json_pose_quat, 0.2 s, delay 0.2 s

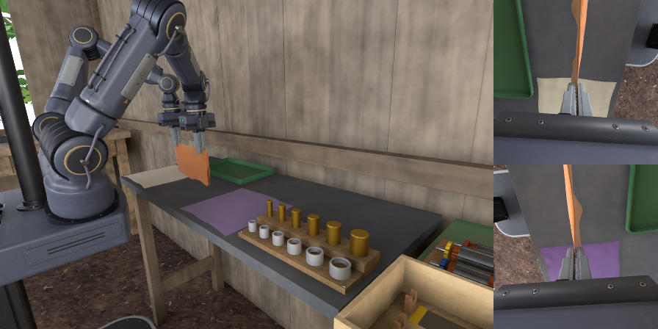R 441 -62 161, 0 0 -100, 100 0 0, 2. L 440 123 163, 0 0 -100, -100 0 0, 2. Base. Camera -17 -922 359, 58 77 -26, 79 -61 -6
{"right": {"position": [0.441, -0.062, 0.161], "rotation": [0.000, 0.707, 0.708, -0.002], "gripper": 0.002}, "left": {"position": [0.440, 0.123, 0.163], "rotation": [0.001, 0.706, -0.708, 0.003], "gripper": 0.002}, "base": [0.000, 0.000, 0.000]}

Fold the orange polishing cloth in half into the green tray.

{"right": {"position": [0.442, -0.062, 0.162], "rotation": [0.001, 0.707, 0.707, -0.002], "gripper": 0.000}, "left": {"gripper": 0.000}}
